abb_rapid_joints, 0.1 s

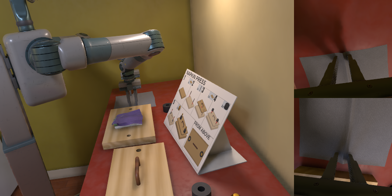R joints 88 6 -115 98 -96 65 -145, 512 54 13, 0 0 -100, 86 -52 0, 29. L joints 86 40 -112 92 86 -66 113, 630 262 13, 0 0 -100, 86 -51 0, 29. Torso joints 753. Base. Camera -61 -1123 565, 46 81 -36, 83 -54 -14
T_ROB_R: MoveAbsJ [87.9,5.5,-115.3,97.8,-96.1,65.1,-144.7], vmax, fine, tool0;
T_ROB_R: g_MoveTo 29.1;
T_ROB_L: MoveAbsJ [86.3,39.6,-111.8,91.8,85.7,-65.8,113.3], vmax, fine, tool0;
T_ROB_L: g_MoveTo 29.5;
Set_torso [752.9];
Set_base [0.0,0.0,0.0];

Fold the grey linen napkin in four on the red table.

T_ROB_R: MoveAbsJ [87.7,5.5,-115.5,97.6,-96.3,65.0,-144.8], vmax, fine, tool0;
T_ROB_R: g_MoveTo 28.9;
T_ROB_L: MoveAbsJ [86.0,39.5,-111.9,91.7,85.6,-65.6,113.3], vmax, fine, tool0;
T_ROB_L: g_MoveTo 29.6;
Set_base [0.1,0.1,0.0];
